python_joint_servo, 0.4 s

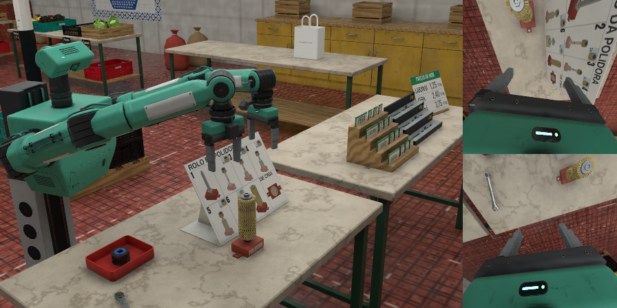R joints 114 15 -100 37 -73 106 -133, 768 -213 402, 0 1 -100, 42 91 1, 79. L joints 110 19 -96 54 -75 101 -86, 745 161 331, 0 0 -100, -85 53 0, 110. Torso joints 582. Base. Camera 1284 -1365 919, -37 86 -36, 92 38 -3
right.servo_j([1.998, 0.258, -1.741, 0.647, -1.270, 1.856, -2.314])
right.gripper.move(0.079)
left.servo_j([1.912, 0.326, -1.680, 0.950, -1.313, 1.755, -1.497])
left.gripper.move(0.110)
torso.move(0.582)
base.move(0.000, 0.000, 0.000)

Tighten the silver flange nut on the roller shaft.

finish()
